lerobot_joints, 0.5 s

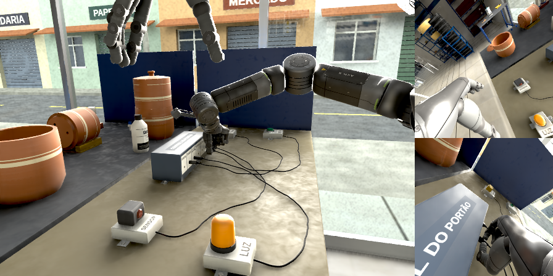R joints 125 30 -128 65 81 -96 126, 652 -390 27, -1 -11 -99, -11 -99 11, 0, tips 19 36 105, 19 56 108, 7 45 63, -10 43 56, -22 42 52. L joints 144 38 -82 82 89 -98 44, 578 200 356, 0 0 -100, -100 0 0, 96, tips 15 12 123, 21 -106 124, 4 -106 125, -13 -107 122, -28 -104 102. Torso joints 103. Base. Camera 448 569 351, 22 -94 -26, -98 -22 -3
{"right_j1.pos": 125.3, "right_j2.pos": 30.0, "right_j3.pos": -127.9, "right_j4.pos": 65.2, "right_j5.pos": 81.0, "right_j6.pos": -96.4, "right_j7.pos": 125.8, "right_grip.pos": 0, "right_thumb_x.pos": 18.8, "right_thumb_y.pos": 36.0, "right_thumb_z.pos": 105.2, "right_index_x.pos": 18.7, "right_index_y.pos": 55.5, "right_index_z.pos": 107.6, "right_middle_x.pos": 6.7, "right_middle_y.pos": 44.9, "right_middle_z.pos": 62.9, "right_ring_x.pos": -10.2, "right_ring_y.pos": 42.6, "right_ring_z.pos": 56.2, "right_little_x.pos": -22.1, "right_little_y.pos": 41.6, "right_little_z.pos": 51.5, "left_j1.pos": 144.2, "left_j2.pos": 37.9, "left_j3.pos": -82.1, "left_j4.pos": 82.0, "left_j5.pos": 88.7, "left_j6.pos": -97.6, "left_j7.pos": 44.1, "left_grip.pos": 100, "left_thumb_x.pos": 15.1, "left_thumb_y.pos": 12.0, "left_thumb_z.pos": 123.1, "left_index_x.pos": 21.1, "left_index_y.pos": -105.6, "left_index_z.pos": 124.2, "left_middle_x.pos": 4.0, "left_middle_y.pos": -106.2, "left_middle_z.pos": 125.3, "left_ring_x.pos": -12.5, "left_ring_y.pos": -106.9, "left_ring_z.pos": 121.5, "left_little_x.pos": -28.1, "left_little_y.pos": -104.4, "left_little_z.pos": 102.2, "t1.pos": 102.7, "forward.pos": 0.0, "left.pos": 0.0, "turn_left.pos": 0.0}

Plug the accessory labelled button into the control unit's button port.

{"right_j1.pos": 122.6, "right_j2.pos": 26.4, "right_j3.pos": -127.0, "right_j4.pos": 56.6, "right_j5.pos": 81.5, "right_j6.pos": -96.4, "right_j7.pos": 122.4, "right_grip.pos": 0, "right_thumb_x.pos": 21.9, "right_thumb_y.pos": 56.3, "right_thumb_z.pos": 92.7, "right_index_x.pos": 23.4, "right_index_y.pos": 34.7, "right_index_z.pos": 92.5, "right_middle_x.pos": 6.7, "right_middle_y.pos": 45.0, "right_middle_z.pos": 62.8, "right_ring_x.pos": -10.5, "right_ring_y.pos": 42.1, "right_ring_z.pos": 55.8, "right_little_x.pos": -22.1, "right_little_y.pos": 41.6, "right_little_z.pos": 50.5, "left_j1.pos": 144.1, "left_j2.pos": 37.8, "left_j3.pos": -82.2, "left_j4.pos": 81.9, "left_j5.pos": 88.7, "left_j6.pos": -97.6, "left_j7.pos": 44.0, "left_grip.pos": 100, "left_thumb_x.pos": 15.1, "left_thumb_y.pos": 12.0, "left_thumb_z.pos": 123.1, "left_index_x.pos": 21.1, "left_index_y.pos": -105.6, "left_index_z.pos": 124.2, "left_middle_x.pos": 4.0, "left_middle_y.pos": -106.2, "left_middle_z.pos": 125.3, "left_ring_x.pos": -12.5, "left_ring_y.pos": -106.9, "left_ring_z.pos": 121.5, "left_little_x.pos": -28.1, "left_little_y.pos": -104.4, "left_little_z.pos": 102.2, "t1.pos": 102.7, "forward.pos": -0.2, "left.pos": 0.0, "turn_left.pos": 0.0}
